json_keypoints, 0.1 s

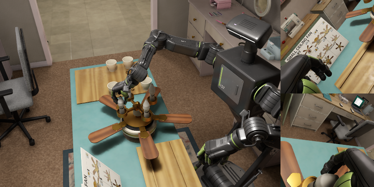R 580 -226 270, 1 0 -100, 65 -76 0, 25, tips 10 26 124, 24 64 125, 7 67 125, -10 43 56, -22 42 51. L 433 346 367, 0 -1 -100, -82 57 0, 48, tips 15 -15 124, 24 -78 125, 6 -79 126, -9 -40 66, -22 -39 60. Base. Camera 917 842 1220, -30 -72 -63, -91 41 -4
{"right": {"points": [578.8, -226.2, 389.5, 565.4, -208.6, 269.4, 594.6, -242.8, 269.6], "thumb": [9.8, 25.6, 123.7], "index": [24.1, 64.3, 125.0], "middle": [6.5, 66.8, 124.8], "ring": [-10.1, 43.3, 55.8], "little": [-21.9, 41.7, 51.3]}, "left": {"points": [433.1, 347.2, 487.3, 405.1, 365.9, 367.1, 461.4, 327.0, 367.4], "thumb": [14.9, -15.1, 123.8], "index": [24.1, -78.4, 125.5], "middle": [6.1, -78.7, 125.6], "ring": [-9.5, -39.7, 66.1], "little": [-21.7, -38.6, 59.6]}, "base": [0.0, 0.0, 0.000]}

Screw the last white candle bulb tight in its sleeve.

{"right": {"points": [578.5, -228.7, 389.2, 571.3, -215.3, 269.3, 586.8, -241.0, 269.2], "thumb": [18.4, 49.7, 116.8], "index": [22.2, 55.2, 121.9], "middle": [5.9, 56.1, 120.8], "ring": [-10.2, 43.6, 55.5], "little": [-21.5, 41.7, 51.3]}, "left": {"points": [432.9, 346.8, 487.5, 405.0, 365.5, 367.3, 461.4, 326.4, 367.7], "thumb": [14.7, -14.3, 123.9], "index": [24.2, -78.2, 125.5], "middle": [6.1, -79.3, 125.6], "little": [-21.4, -38.9, 58.8]}, "base": [-0.2, -0.1, 0.000]}
